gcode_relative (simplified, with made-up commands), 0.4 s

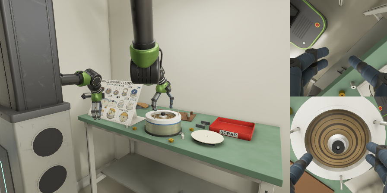R 580 -4 141, 0 0 -100, -87 50 0, 93, tips 0 -55 146, 12 55 148, -12 55 148. L 330 275 103, 0 0 -100, 81 59 0, 34, tips 0 26 145, 12 -25 147, -12 -25 147. Base. Camera -277 -501 409, 79 58 -20, 59 -81 -1

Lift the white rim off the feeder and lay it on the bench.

T1 G91 G1 X0.2 Y0.1 Z-12.4 A0.0 B0.0 C0.0 S101.2
T2 G91 G1 X0.0 Y0.0 Z0.0 A0.0 B0.0 C0.0 S34.2
